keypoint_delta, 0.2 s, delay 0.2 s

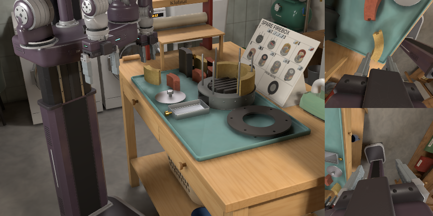R -211 488 1235, 0 100 0, -72 0 -69, 94. L -95 663 1867, 1 100 -1, -79 0 -62, 46. Base. Camera 792, -2 45 90, 100 4 0

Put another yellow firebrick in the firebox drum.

R501500500499501499499501499 L501509499498500503499500501 B500500500
